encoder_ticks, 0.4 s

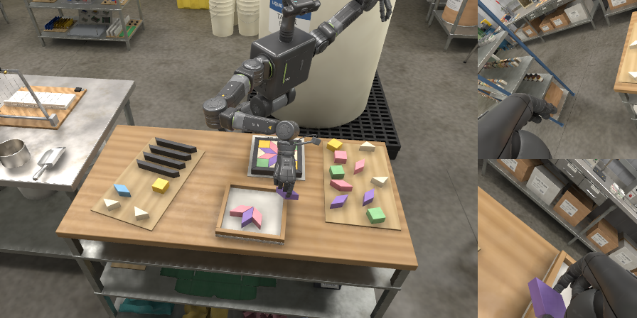R joints 92 72 -79 93 55 -83 67, 526 -508 105, 0 0 -100, 68 -73 0, 18, tips 15 24 124, 15 68 125, 6 45 62, -10 43 56, -22 41 51. L joints 163 62 -86 107 115 -115 51, 266 289 451, 0 0 -100, -100 0 0, 96, tips 15 12 123, 21 -106 124, 4 -106 125, -13 -107 122, -28 -104 102. Torso joints 240. Base. Camera 1071 -1229 1100, -54 48 -69, 67 74 -1
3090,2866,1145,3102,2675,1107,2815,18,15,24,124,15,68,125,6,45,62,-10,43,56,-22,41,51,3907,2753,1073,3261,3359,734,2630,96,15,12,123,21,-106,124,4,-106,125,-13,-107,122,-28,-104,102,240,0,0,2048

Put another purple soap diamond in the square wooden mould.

3103,2898,1116,2965,2696,1195,2718,3,16,36,121,17,57,122,7,44,63,-11,43,56,-21,41,52,3909,2751,1074,3259,3360,732,2629,96,15,12,123,21,-106,124,4,-106,125,-13,-107,122,-28,-104,102,239,0,0,2048
